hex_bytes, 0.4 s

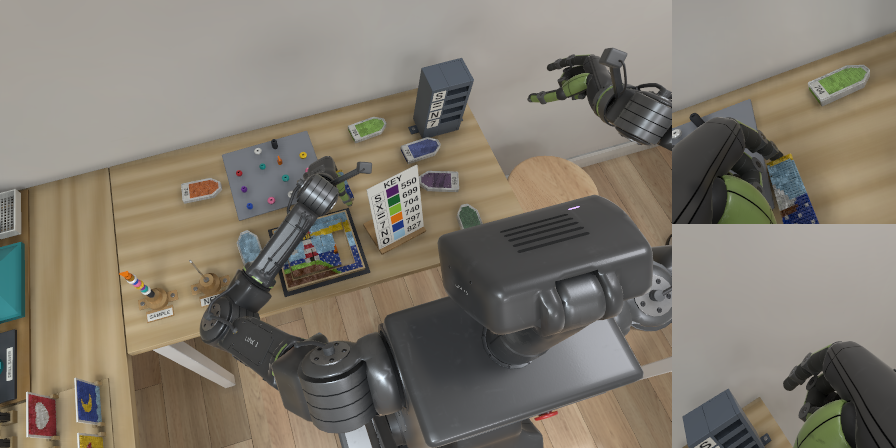R 360 710 625, -64 64 42, 55 0 84, 47, tips 15 4 124, 15 89 126, 6 44 74, -10 40 66, -21 39 59. L -26 986 573, 32 94 12, 35 0 -94, 54, tips 15 0 125, 15 -93 126, 6 -44 64, -9 -41 57, -21 -41 52. Base. Camera 1044, -3 90 43, 100 4 0

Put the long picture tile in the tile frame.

8027FA7FE800800800822800800800800800800800800800800800800800800800695C4D74F7C37F988D97E8008008008008008008008008007FC7F17F9800800800800800800
